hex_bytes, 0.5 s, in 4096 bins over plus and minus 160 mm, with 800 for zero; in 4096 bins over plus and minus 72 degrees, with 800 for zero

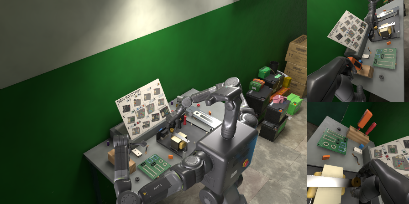R 118 1255 1463, 0 100 0, -93 0 -36, 18, tips 15 23 124, 16 70 126, 6 43 74, -10 40 66, -22 39 60. L -136 1102 1074, 0 100 0, -3 0 -100, 20, tips 17 -22 107, 17 -72 108, 6 -43 74, -10 -40 66, -21 -39 59. Base. Camera 1375, 0 57 82, 100 1 0

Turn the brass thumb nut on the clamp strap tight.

7FC8018058097FD26ACF78008008008008008008008008008008008008008008007FC7FF802800800800C83800800800800800800800800800800800800800800800800800800
